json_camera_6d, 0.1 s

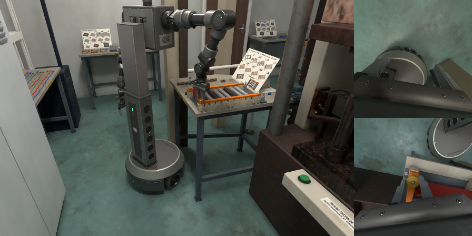R 158 -125 1475, 2 88 48, -66 -35 67, 29. L -504 -54 2178, 2 88 48, 57 -40 72, 110. Base. Camera 1549, -2 -88 -48
{"right": {"position": [0.158, -0.125, 1.475], "rotation": [-0.755, 0.332, -0.566, -0.655, -0.352, 0.668], "gripper": 0.029}, "left": {"position": [-0.504, -0.054, 2.178], "rotation": [-0.822, -0.255, 0.510, 0.569, -0.403, 0.717], "gripper": 0.110}, "base": [0.000, 0.000, 0.000]}

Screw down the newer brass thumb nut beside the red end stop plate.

{"right": {"position": [0.157, -0.125, 1.475], "rotation": [-0.983, 0.102, -0.154, -0.184, -0.470, 0.863], "gripper": 0.000}, "left": {"position": [-0.504, -0.054, 2.178], "rotation": [-0.822, -0.255, 0.510, 0.569, -0.403, 0.717], "gripper": 0.110}, "base": [0.000, 0.000, 0.000]}
